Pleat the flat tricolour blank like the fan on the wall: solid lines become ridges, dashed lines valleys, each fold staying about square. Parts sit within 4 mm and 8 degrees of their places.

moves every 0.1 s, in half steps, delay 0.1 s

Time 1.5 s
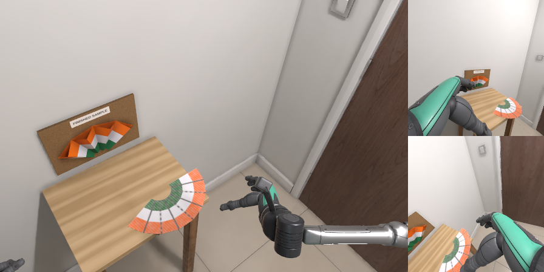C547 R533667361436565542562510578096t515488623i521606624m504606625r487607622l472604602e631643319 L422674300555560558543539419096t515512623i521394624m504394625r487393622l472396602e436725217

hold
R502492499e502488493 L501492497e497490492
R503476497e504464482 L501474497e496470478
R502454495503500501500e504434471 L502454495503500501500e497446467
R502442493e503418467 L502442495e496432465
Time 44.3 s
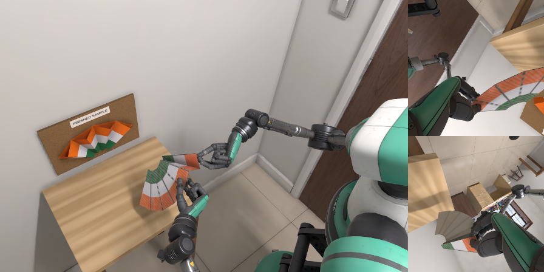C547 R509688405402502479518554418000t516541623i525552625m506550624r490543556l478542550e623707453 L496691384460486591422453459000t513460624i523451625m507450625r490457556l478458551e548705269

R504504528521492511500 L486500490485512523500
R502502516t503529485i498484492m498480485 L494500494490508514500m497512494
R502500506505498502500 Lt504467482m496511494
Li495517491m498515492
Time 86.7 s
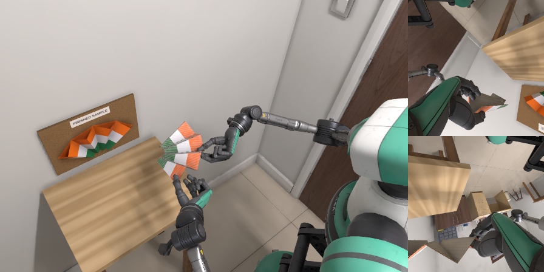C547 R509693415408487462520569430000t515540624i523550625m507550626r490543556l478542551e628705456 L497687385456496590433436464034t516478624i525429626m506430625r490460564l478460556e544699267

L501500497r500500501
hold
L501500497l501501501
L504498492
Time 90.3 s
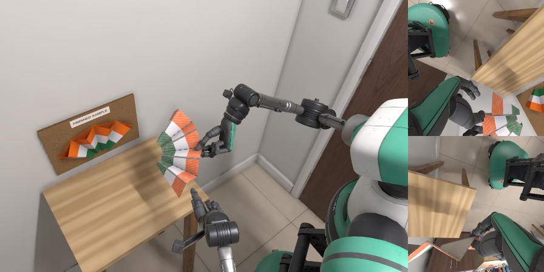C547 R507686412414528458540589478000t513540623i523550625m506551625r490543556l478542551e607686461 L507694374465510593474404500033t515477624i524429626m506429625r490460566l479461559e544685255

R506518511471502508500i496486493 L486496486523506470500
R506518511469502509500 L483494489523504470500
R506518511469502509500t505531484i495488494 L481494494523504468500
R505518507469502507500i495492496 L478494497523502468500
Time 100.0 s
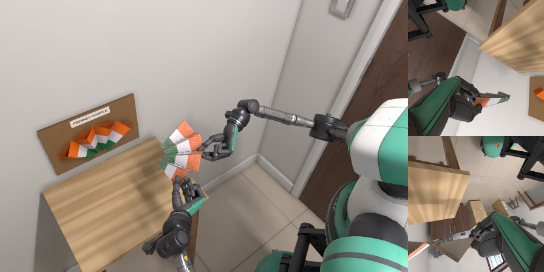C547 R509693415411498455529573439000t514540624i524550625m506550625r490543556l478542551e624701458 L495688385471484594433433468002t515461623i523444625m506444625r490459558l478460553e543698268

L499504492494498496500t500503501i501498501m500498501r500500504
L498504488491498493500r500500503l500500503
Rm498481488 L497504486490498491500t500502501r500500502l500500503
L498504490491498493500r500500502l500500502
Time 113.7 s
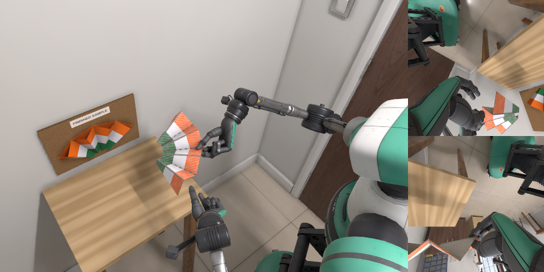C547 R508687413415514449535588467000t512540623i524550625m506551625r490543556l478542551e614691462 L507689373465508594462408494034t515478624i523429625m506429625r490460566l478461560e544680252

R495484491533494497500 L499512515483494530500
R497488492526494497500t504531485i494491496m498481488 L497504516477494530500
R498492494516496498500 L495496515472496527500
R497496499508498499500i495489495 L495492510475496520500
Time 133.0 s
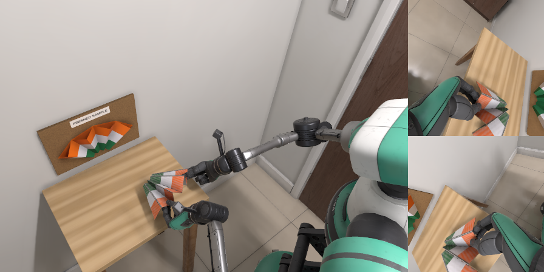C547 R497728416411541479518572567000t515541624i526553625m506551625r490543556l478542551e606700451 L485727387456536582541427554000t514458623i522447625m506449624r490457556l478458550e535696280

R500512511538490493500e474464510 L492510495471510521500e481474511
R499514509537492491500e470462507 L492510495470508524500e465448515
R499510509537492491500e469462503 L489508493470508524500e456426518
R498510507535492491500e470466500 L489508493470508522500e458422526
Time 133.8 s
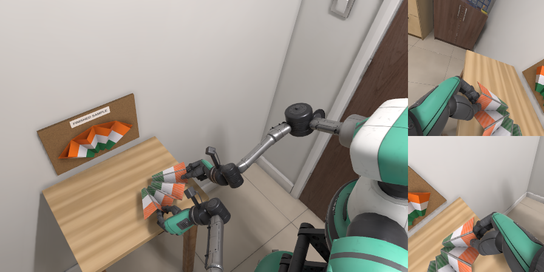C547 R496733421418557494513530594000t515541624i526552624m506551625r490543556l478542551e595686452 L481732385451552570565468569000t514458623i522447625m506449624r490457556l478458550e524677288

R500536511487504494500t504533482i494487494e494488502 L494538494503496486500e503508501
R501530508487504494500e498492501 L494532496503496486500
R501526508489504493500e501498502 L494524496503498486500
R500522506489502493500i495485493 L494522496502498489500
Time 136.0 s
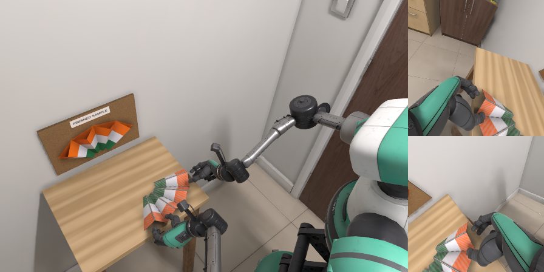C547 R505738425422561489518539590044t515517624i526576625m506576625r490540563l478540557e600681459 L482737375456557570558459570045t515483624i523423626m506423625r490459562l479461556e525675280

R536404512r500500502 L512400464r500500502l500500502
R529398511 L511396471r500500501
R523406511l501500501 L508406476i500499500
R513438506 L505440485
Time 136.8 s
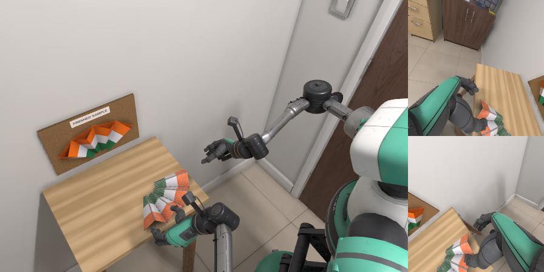C547 R515713428422562489518539590063t515508624i524586625m506585626r490540566l479539559e608671467 L486711365456557570558459570063t514492624i524415626m506415625r490460566l479461559e529664267

hold
R487504500509490495500
R475512503516480490500
R468516505520474486500
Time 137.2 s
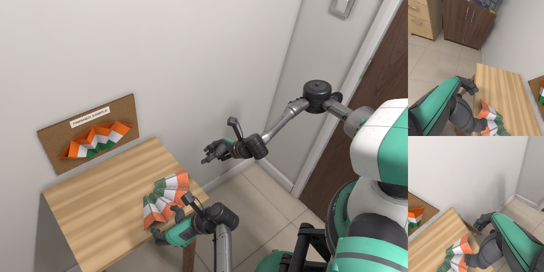C547 R514713428423562489517537591063t515508624i524586625m506585626r490540566l478539560e608671467 L486711365456557570558458570063t514492624i524415626m506415625r490460566l479461559e529664267

R468516505520474486500
R467516503520472486500
R467516503519472487500
R467516503519474487500
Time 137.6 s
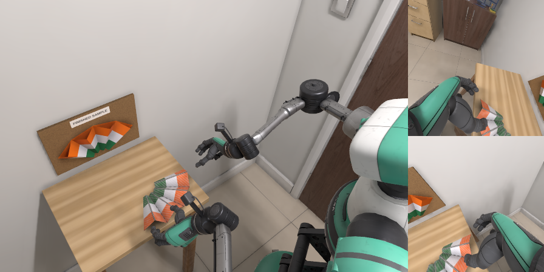C547 R508717429432572485503523597063t515508624i524586625m506585626r490540566l478539560e604669465 L486711365456557570558458570063t514492624i524415626m506415625r490460566l479461559e529664267

R467518503520474486500
R467520503520474486500
R467524503520474486500
R467532502519474487500 L500498500
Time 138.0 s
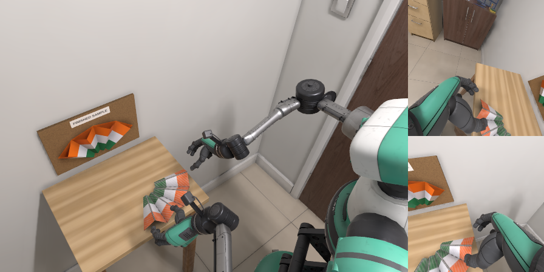C547 R502721430442580484486510599063t515508624i524586625m506585626r490540566l478539560e600668463 L486711365456557570558458570063t514492624i524415626m506415625r490460566l479461559e529664267

R466542500517476489500
R472554499512484493500
R482562496
R490558497502498499500
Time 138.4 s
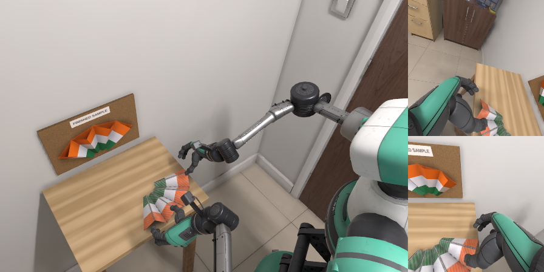C547 R495729430452586485471500596063t515508624i524586625m506585626r490540566l478539560e595669459 L486711365456557570558458570063t514492624i524415626m506415625r490460566l479461559e529664267

R496548499
R499538498
R502528499
R502516499
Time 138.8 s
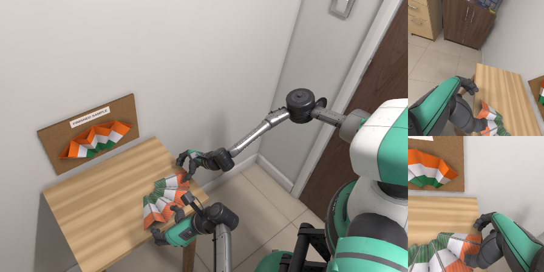C547 R494740430452587485470500596063t515508624i524586625m506585626r490540566l478539560e593674456 L486711365456557570558458570063t514492624i524415626m506415625r490460566l479461559e529664267

hold
R500500500
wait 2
R501498497t500506500i500493500m500494500
Rt500512500i500488500m500489500
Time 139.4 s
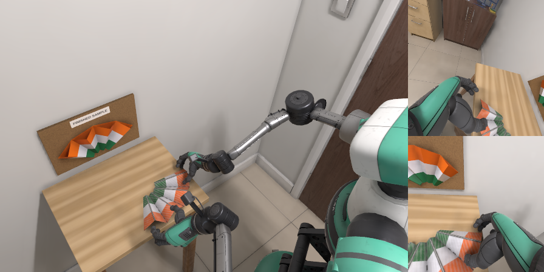C547 R494742430452587485470500596063t515508624i524585625m506585626r490540566l478539560e593675456 L486711365456557570558458570063t514492624i524415626m506415625r490460566l479461559e529664267

R502498493t500512500i500487500m500488500
R502496493t500511500i500490500
R502496489t500497500i499496500m500500499e495492498
R504496488t500499500i499501500m500498499
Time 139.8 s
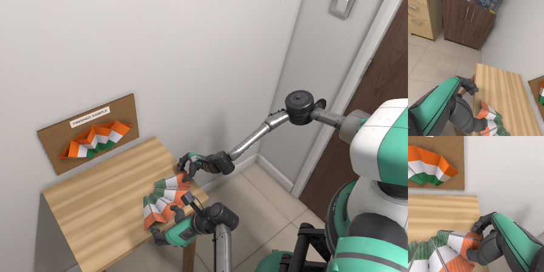C547 R494741429452586485471500596038t515520625i524571625m506575626r490540566l478539560e593675455 L486711365456557570558458570063t514492624i524415626m506415625r490460566l479461559e529664267

R504496488t500505499i499498500m500494499r500500498l501501498
R505498490t500510499i500496500m500493499r500500497l501500497
R505496490t500501500i500499500m500499500r500500501l501500500
R503498490t500501500r500500501l500500501
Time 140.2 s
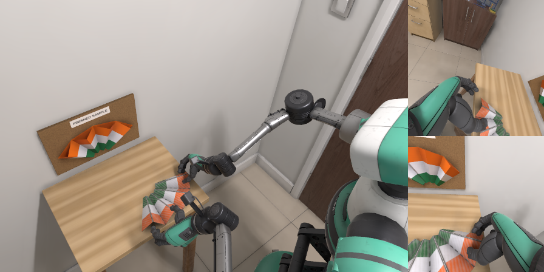C547 R495741426452586485470500596032t516523624i523568625m506571625r490540564l479539558e592674455 L486711365456557570558458570063t514492624i524415626m506415625r490460566l479461559e529664267

R502498493t500504499i500499499m500498499r500501500l500500501
Rt500508499i500496499m500495499r500500497l500500498
Rr500500497
Rt500502500i500499501m500497500r500500497l501500497
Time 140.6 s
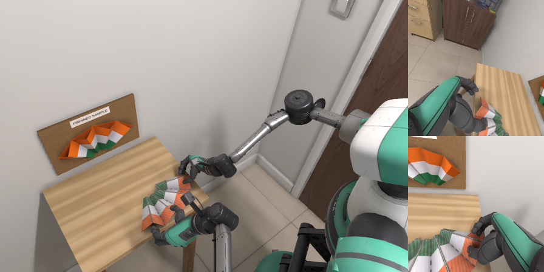C547 R495741425452586486470500596028t516526624i523567624m506570625r490540564l479539558e592674455 L486711365456557570558458570063t514492624i524415626m506415625r490460566l479461559e529664267

Rt500502500i500500501m500497500r500500497
Rm500496500r500500497l501501498
Rt500501500i500499500m500497500r500501498l500501498
hold
hold
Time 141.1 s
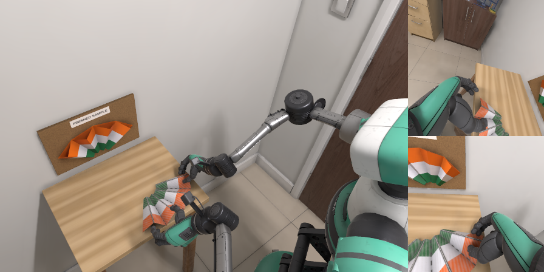C547 R495740425452586486471499596027t516526624i523566625m507569626r490541560l479540554e592674455 L486711365456557570558458570063t514492624i524415626m506415625r490460566l479461559e529664267

Rt499499500i500502500m500499499r500500501l500500501
Rt499493501i500509501m500506500r500500502l500500502
Rt499486500i500516500m500513500r500499505l501498503
Rt499485500i500516500m500514500l501498503
Rr500499503l500499503
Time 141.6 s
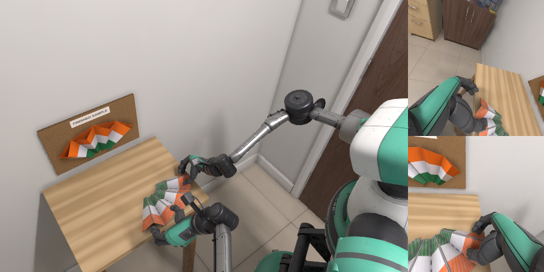C547 R495741425452587485470500596046t515517624i523578626m507578626r490540563l479539557e592674455 L486711365456557570558458570063t514492624i524415626m506415625r490460566l479461559e529664267

Rt500495500r500500502
hold
Rl500501501
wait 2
R500498500
R500494500
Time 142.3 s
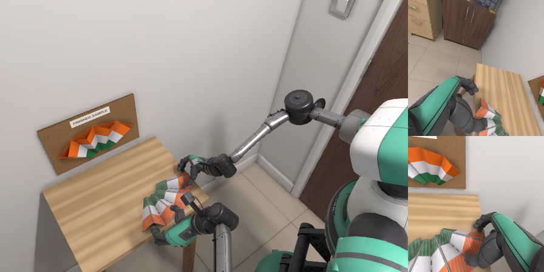C547 R495741425452586485470500596061t515509624i523585625m507584625r490540566l478539560e592674455 L486711365456557570558458570063t514492624i524415626m506415625r490460566l479461559e529664267

R500488500
R500480500
R503466501
R505450502
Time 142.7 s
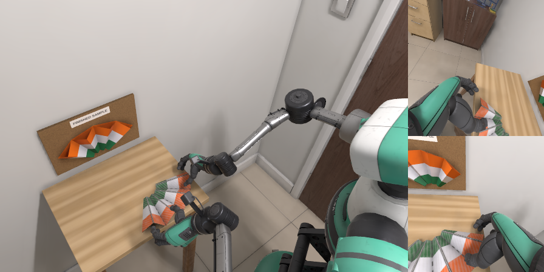C547 R495738425452586485471500596061t515509624i523585625m507584625r490540566l478539560e592673455 L486711365456557570558458570063t514492624i524415626m506415625r490460566l479461559e529664267

R508440504
R509440501
R508452504
R504474501
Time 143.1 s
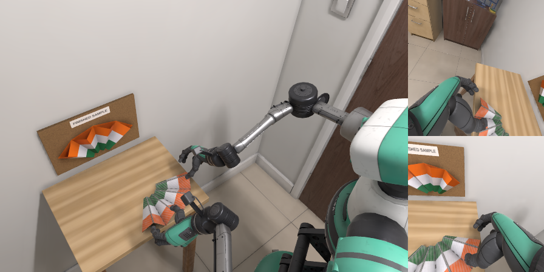C547 R497727426452586485471500596061t515509624i523585625m507584625r490540566l478539560e594668458 L486711365456557570558458570063t514492624i524415626m506415625r490460566l479461559e529664267

hold
hold
hold
R500502500500498500500t500497500i500503500m499503500 L493508509491512505500t501501500i500499500m500498500e496494506
R501502502499496503500t500496500i500504500m499504500 L485518516484524508500
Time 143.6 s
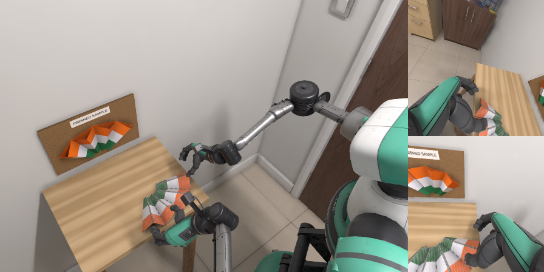C547 R497725426452587485471500596061t515509624i523585625m507584625r490540566l478539560e594667459 L485711365456557570558458570063t514492624i524415626m506415625r490460566l479461559e529664267

R501504502m500503500 L478524521478532510500m500499500
R501504502497496503500 L478526521478532510500
R500504500498496505500 L480526520478532510500
R501502502499496504500 L482524521480532509500
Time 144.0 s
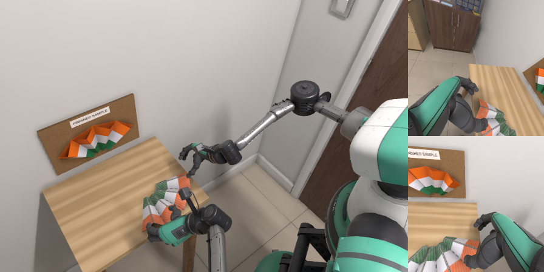C547 R497726426451586483468500595068t515506624i523588625m506588625r490540566l478539560e595667459 L482715369466563570573471562065t515493624i524414626m506413625r490460566l479461559e528664269

R501502502499496504500 L480524522479532508500
R501504502 L480524522480532509500
R501506502499498503500 L480526522478530510500
R500506500499496503500 L480528522478530510500
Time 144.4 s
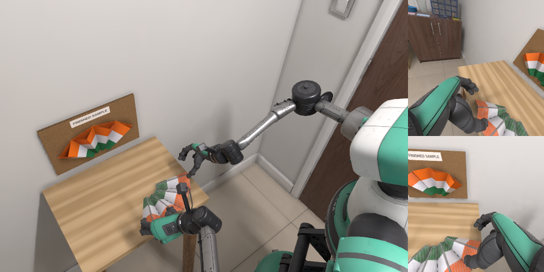C547 R497726426449584482466500594068t515505624i523588625m507588625r490540566l478539560e597668460 L479721373477571566587484547065t515493624i524414626m506413625r490460566l479461559e526664272

R500510500498496505500 L478530523478532510500
R500516500498496505500 L478536523480532509500
R497532499 L483546523484526508500e489502529
R493544498 L488556519489518504500
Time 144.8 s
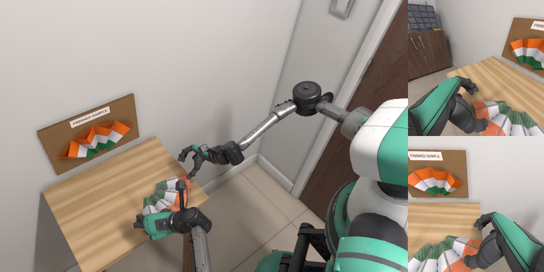C547 R497728426447582479463500593068t515505624i523588625m507588625r490540566l478539560e598669461 L475727378485579559596497528065t515493624i524414626m506413625r490460566l479461559e524665276

R493552498 L492556514494508502500
R495550498 L498552507
R499540498 L501542502
R501530497 L502530499
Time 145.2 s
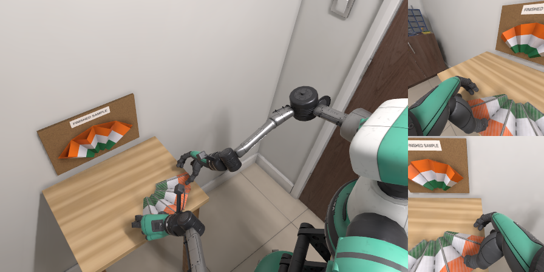C547 R495738426447582479463500593068t515505624i523588625m507588625r490540566l478539560e597674459 L473739381488582556598500521065t515493624i524414626m506413625r490460566l479461559e523668282

R502516499 L499516498
L502506499
hold
hold
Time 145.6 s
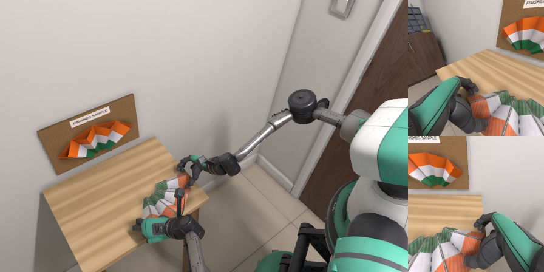C547 R495742426447582479463500593068t515505624i523588625m507588625r490540566l478539560e596676458 L473743381488582556598500521065t515493624i524414626m506413625r490460566l479461559e523670283

hold
R499500498 L501498502
R499500496499502503500 L503496503498496501500
R497500492499506503500 L505496507498494501500
R497500492500510500500 L506496506500492500500
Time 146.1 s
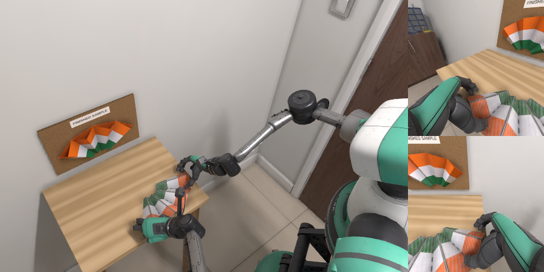C547 R495742425446582479464500593068t515505624i523588625m507588625r490540566l478539560e596676458 L474743381487582555597500523065t515493624i524414626m506413625r490460566l479461559e523670283

R499500492500510500500 L506498506500490500500
R499500492500510500500 L506498506500490500500
R499500492500508500500 L505500507500492500500
R498500494499506498500 L504500505500494500500
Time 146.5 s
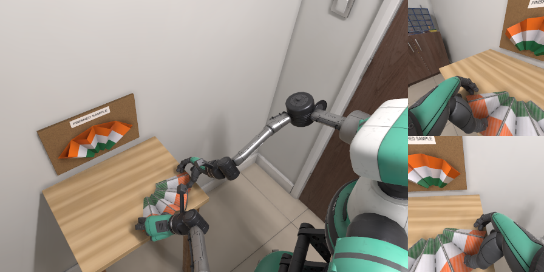C547 R495742424445582483470500596068t515506624i523588625m507588625r490540566l478539560e594677456 L475742382483582555596500529064t515493624i524414626m506413625r490460566l479461559e523671285

R499500496500504500500 Lt499500501
R499500498
hold
Rt501499500
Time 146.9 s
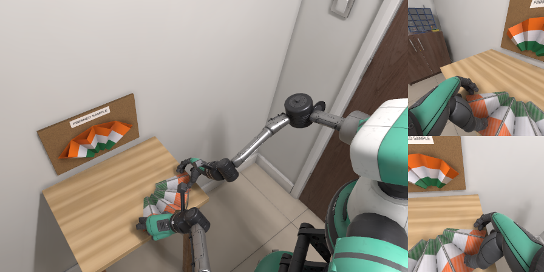C547 R495742423444582484473500596067t515506624i523588625m507588625r490540566l478539560e593678455 L475742383483582554595500530064t515492625i524414626m506413625r490460566l479461559e522671286

hold
R499500496t500505500i500495500m500495500 L503500503t500498500i500504500m500505500
R498500488501500497500 L508500510500498500500
R496500484t500505500i500495500m500495500 L509500514t500498499i500505500m500505500
R495500487t500505500i500498500 L509500512t500498499
R497500492t500506500r500500498l501500499 Lt500496500i500503500m500503500
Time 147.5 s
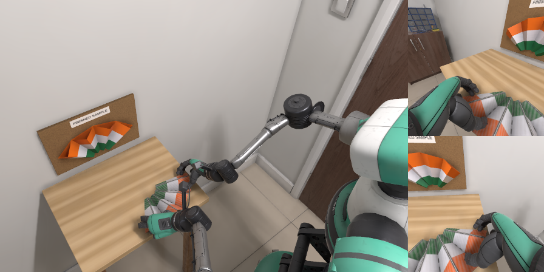C547 R494742422445582484473500596059t515511624i523584625m507584625r490540566l478539560e592678453 L476742384482582554595500531057t515490625i524418626m506418625r490460566l479461559e522671288

Rl501500498 L503498503t501482498i499509499m500509498r500500498l500499498
Rt500498500i500499500r500500501l500499500 Lt501482498i499509499m500510498r500500497l501500497
Rr500500501l500500501 Lt500504500i500497500m500498500r500500501l500500501
Rm500498500l500500501 L500500500m500492501r500500502l500500502
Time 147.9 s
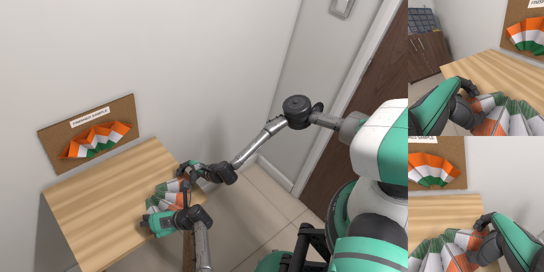C547 R494742421445582484473500596053t515515624i523583625m507583625r490540565l479539558e591678453 L477742385482582554595500531034t516475623i523426625m506425624r490460564l479461558e522672288

hold
Rm499498500 Lm500498500
hold
Rt500503500i500497500m500499500 Lm500501500
R499500498t500505500i500495500m500499500
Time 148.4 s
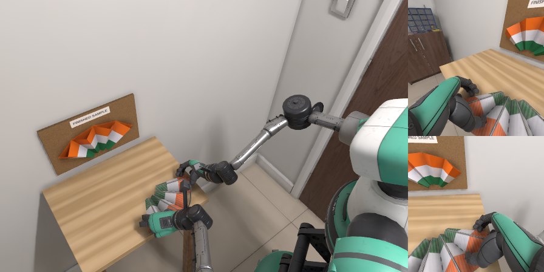C547 R494742421445582484473500596055t515512624i523582625m506582625r490540566l479539559e591678453 L477742385482582554595500531053t515487624i523419625m506419625r490460566l478461560e522672288

R497498497m501500500
R494498496i500499500m500498500
R494498496t500505499i500499499m500496499r500500499l500500499
Rt500508499i500496499m499494499r500501498l500500498
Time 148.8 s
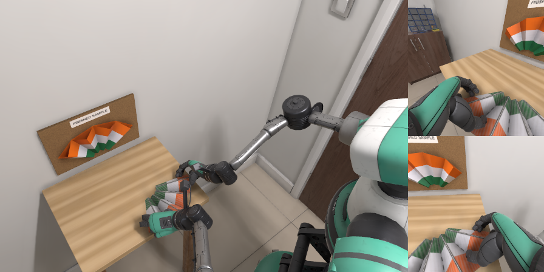C547 R493742420445582484473500596048t515517624i523578625m507582625r490540566l479539559e591678452 L477742385482582554595500531053t515487624i523419625m506419625r490460566l478461560e522672288

Rt500505500i500497500
Rm500497500r500501498l500500498
Rt500495501i500501501m500498501r500500502l500500502
Rl500500502
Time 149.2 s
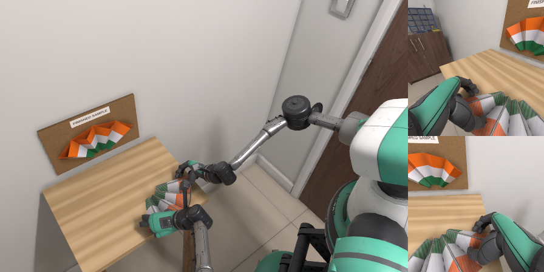C547 R493742420445582485473500596039t515523624i523575625m506577625r490541564l479539557e591678452 L477742385482582554595500531053t515487624i523419625m506419625r490460566l478461560e522672288

Rm500498501
hold
R502498499m500497500
R503496501 L501498497
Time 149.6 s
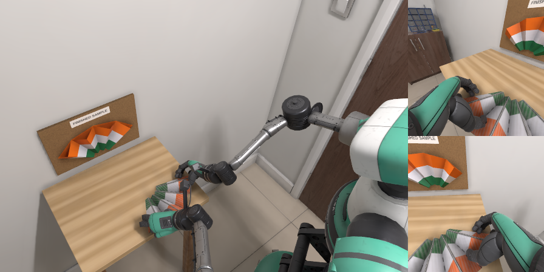C547 R493742420445582485473500596044t515518625i523576626m506577626r490541566l478539559e591678452 L477742385482582554595500531053t515487624i523419625m506419625r490460566l478461560e522672288

R503494503 L500494494
R505492507 L501492491
R507490508m500501500 L500490489
R508490510 L502490487
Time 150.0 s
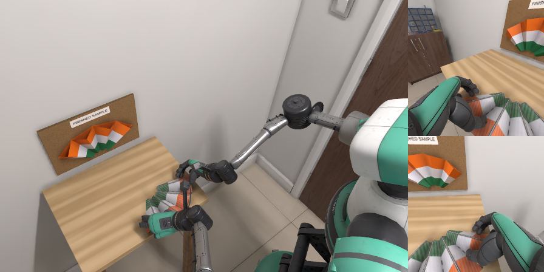C547 R494741421445582484473500596043t515518625i523576626m506574626r490541566l478539559e591677453 L477741384482582554595500531053t515487624i523419625m506419625r490460566l478461560e522671287

R509486512 L501486485
R511482513 L500482483
R512474517 L499476481502500499500
R515468518 L500470477
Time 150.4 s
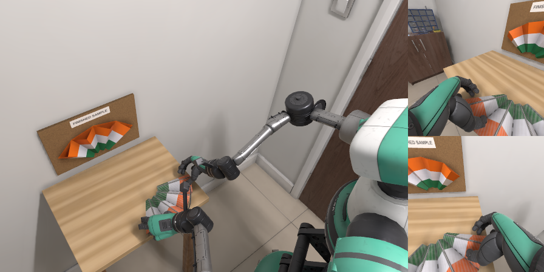C547 R496738423445582484473500596043t515518625i523576626m506575626r490541566l478539559e593676455 L477738381482582554595500531053t515487624i523419625m506419625r490460566l478461560e523670284

R516458520 L501458474
R516448520 L501446474
R512452517 L501452478
R507474508 L500474489
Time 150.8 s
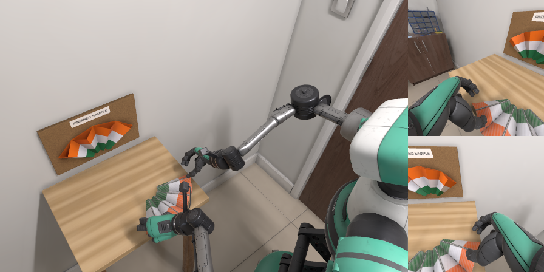C547 R499729427445582484473500596043t515518625i523576626m506575626r490541566l478539559e597672460 L477730376482582555595500531053t515487624i523419625m506419625r490460566l478461560e524666277

hold
hold
hold
R512486509t500498500i500502500m500502500 L500486487t500503500i500497500m500497500
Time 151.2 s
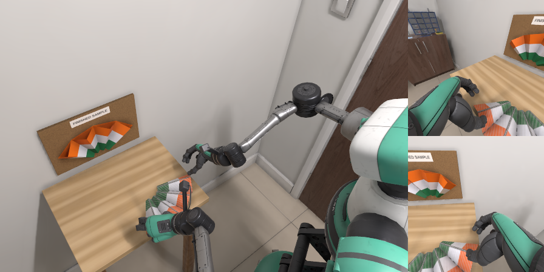C547 R499727428445582484473500596043t515518625i523576626m506575626r490541566l478539559e598670461 L477728375482582555595500531053t515487624i523419625m506419625r490460566l478461560e525665276

R523472517t500493500i500507500m500508500 L501472472t500508500i500492500m500492500
R533458526t500488500i500512500m500513500 L499458458e517474458
R538454529 L502454452
R541452530e544470529 L499452451
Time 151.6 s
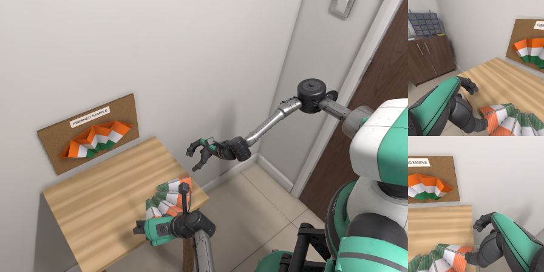C547 R504722431445582484473500596061t515509625i523585626m506585626r490541566l478539559e602668464 L476722369482582555595500531067t515494624i523412625m506412625r490460566l478461560e527662271

R537458527e543472525 L499458456
R523472517 L501472472
Rt500499500 L500488489
R500500500500500500500
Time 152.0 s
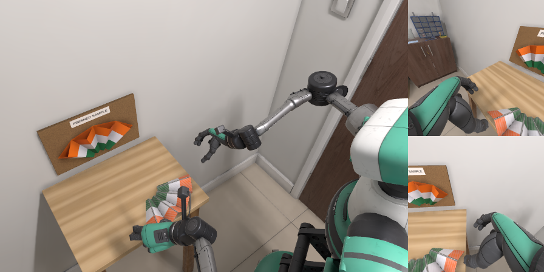C547 R510715436445582484473500596068t515505625i523588626m506589626r490541566l478539559e611663469 L477715361482582555595500531069t515495624i523411625m506411625r490460566l478461560e531658262

hold
hold
hold
hold
